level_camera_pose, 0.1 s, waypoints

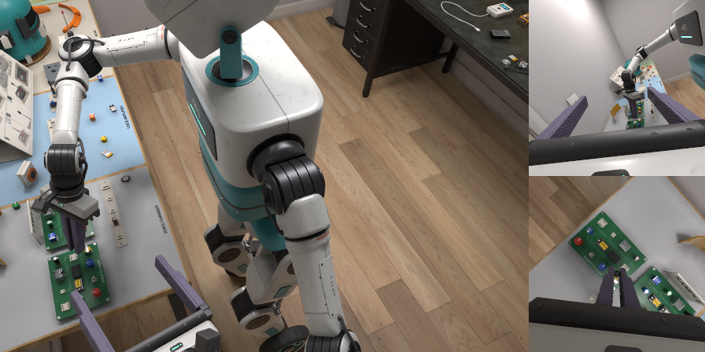R -443 960 537, -13 96 -26, -89 0 46, 11. L -209 643 297, -65 7 76, 74 32 60, 128. Base. Camera 1814, 2 78 62, 100 -2 0
R389740384487596474411500546011 L448661324435507576574532560128 B500500500

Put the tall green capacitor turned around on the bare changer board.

R388740378495596472402500518000
